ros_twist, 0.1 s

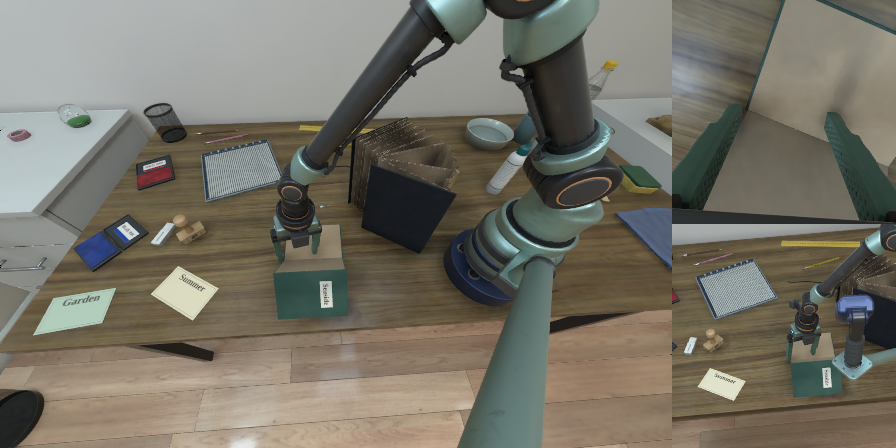R 298 325 21, 8 9 -99, -33 -94 -11, 71. Camera 37 414 497, 46 -37 -81, -62 -78 0

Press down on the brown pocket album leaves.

twist: {linear: {x: -0.001, y: -0.001, z: 0.000}, angular: {x: 0.11, y: -0.08, z: -0.14}}
gripper: {position: 0.069}
